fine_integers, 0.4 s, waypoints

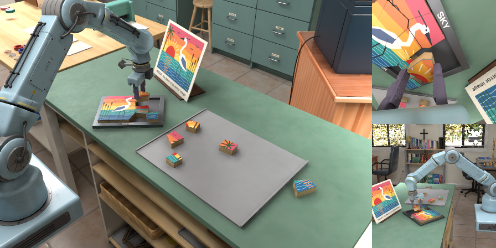R 631 142 74, -4 1 -100, 91 42 -3, 45. Base. Camera -91 -781 754, 58 56 -59, 69 -73 -1
63063,14151,7431,-16695,-26157,225,4549,0,0,0

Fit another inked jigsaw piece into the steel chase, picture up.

62622,13852,7478,-16749,-26323,-2431,3604,7,2,-1
